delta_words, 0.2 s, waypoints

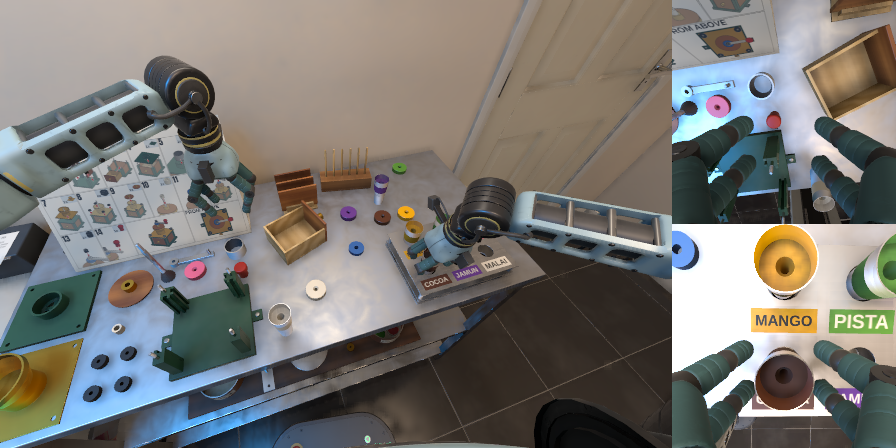R 208 498 317, -5 97 23, 95 -3 32, 47, tips 19 -32 131, 19 31 130, -19 32 131, -19 -32 130. L -212 382 376, 0 100 0, 99 0 14, 48, tips 19 32 131, 19 -32 131, -19 -32 131, -19 32 131. Base. Head -8 50. Camera 1420, 0 77 64, 100 0 0

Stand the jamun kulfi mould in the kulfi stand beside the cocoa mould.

R up 16 open 1t500499500i500501501m500500500r500500501 L right 0 open 1t500500500i500500500m500500500r500500500 B500500500
